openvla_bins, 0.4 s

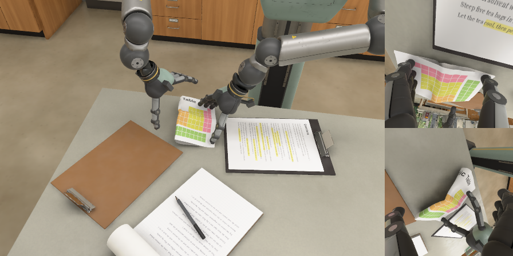R -56 -79 1034, 41 49 77, 55 -81 22, 126, tips 0 -94 132, 23 93 134, 0 93 134, -23 93 134. L 59 -24 1065, -47 58 67, 11 79 -61, 126, tips 0 76 144, 23 -74 147, 0 -74 147, -23 -74 147. Camera 781, 0 -69 -73

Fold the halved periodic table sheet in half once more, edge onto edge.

132 128 129 110 85 116 255 128 128 128 128 128 128 128 128 128 128 128 128 128 128 128 128 128 128 236 128 128 128 128 128 128 128 128 128 128 128 128
